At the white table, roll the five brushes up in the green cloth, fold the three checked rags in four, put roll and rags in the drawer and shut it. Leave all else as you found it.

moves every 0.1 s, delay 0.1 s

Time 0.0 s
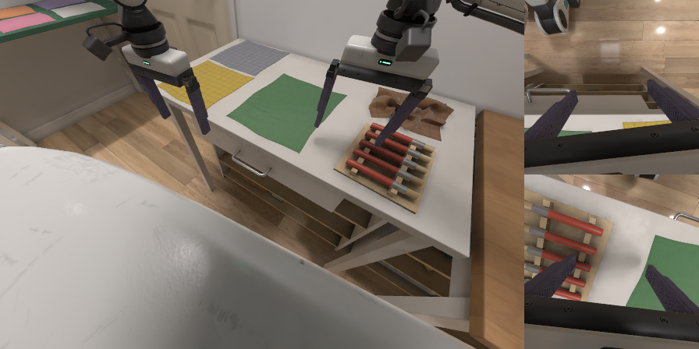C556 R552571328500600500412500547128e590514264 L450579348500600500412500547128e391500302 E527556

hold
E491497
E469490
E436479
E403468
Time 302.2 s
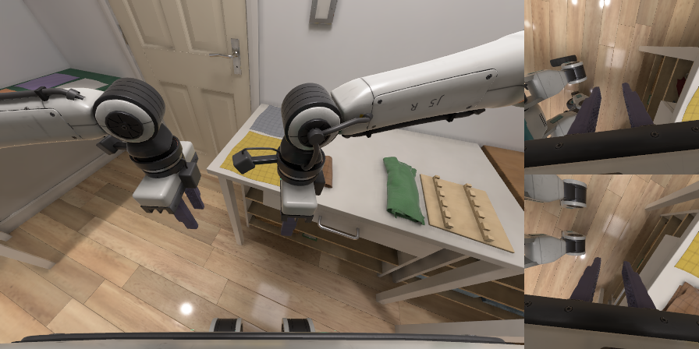C548 R515594298500600500507500600039e591509290 L462594302501600500507500600040e391526288 E500548

B500500576
B500500574
B500500571
B500500567
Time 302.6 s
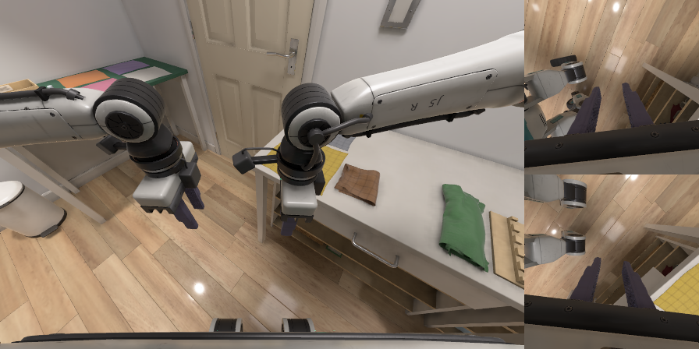C548 R515594298500600500507500600039e588509293 L462594302501600500507500600040e389526284 E500548

R501499500 B500500563
B500500559
B500500554
B500500549
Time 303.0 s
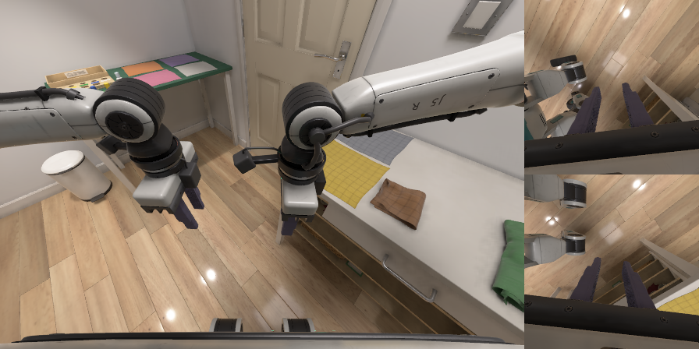C548 R516594298500600500507500600039e589509292 L462594302501600500507500600040e389526284 E500548

L501500500 B500500544
B500500539
B500500533
B500500527
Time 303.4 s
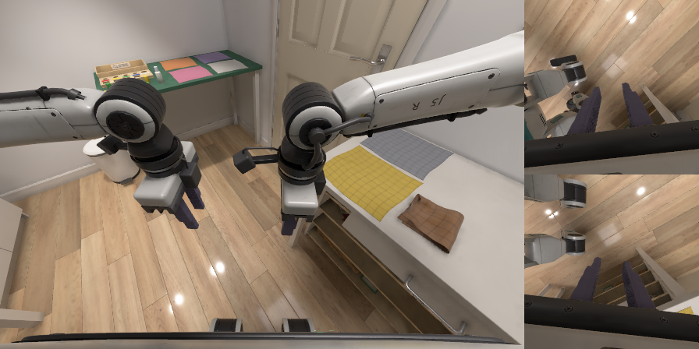C548 R516594298500600500507500600039e590509291 L462594302501600500507500600040e390526286 E500548

B500500521
B500500515
R501501500500501500500 L501500500 B500500508
hold
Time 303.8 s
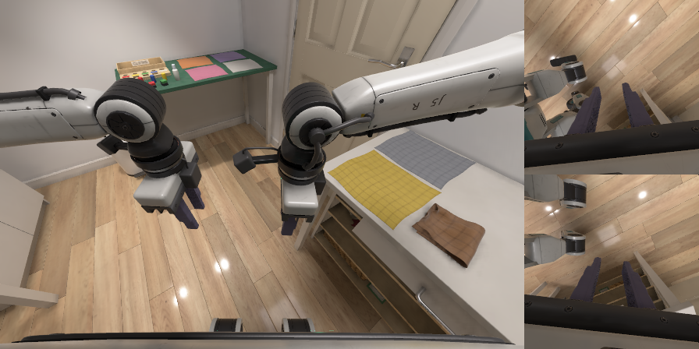C548 R516594298500600500507500600039e589509292 L463594302501600500507500600040e389526285 E500548

B504500494
B509500484
B515500474
R501500500 B521499465
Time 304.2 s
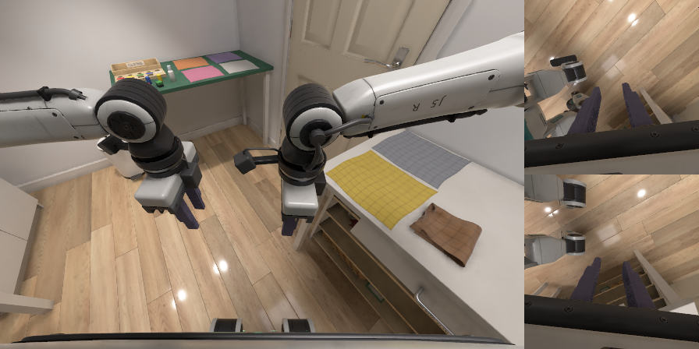C548 R516594298500600500507500600039e588509293 L463594302501600500507500600040e388526283 E500548

B526499457
L501501501 B531499449
B535498442
L501500501 B538498436
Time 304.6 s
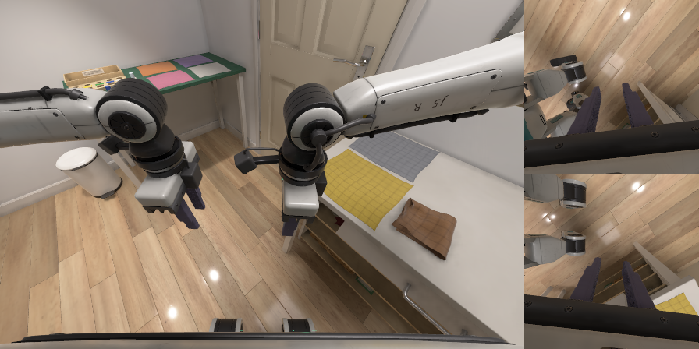C548 R516594297500600500507500600039e589509292 L463594302501600500507500600040e390526285 E500548

B541497430
R501500500 L500500500500501500500 B543497426
B545497423
B546497421
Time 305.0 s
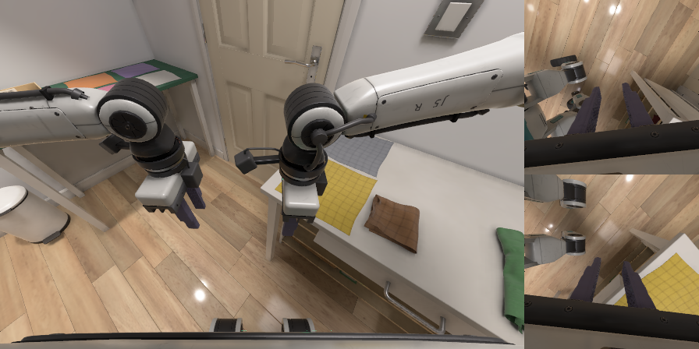C548 R516594297500600500507500600039e587509292 L463594302500600500508500600040e387526279 E500548

B547496421
B547496422
B545497423
B543497426
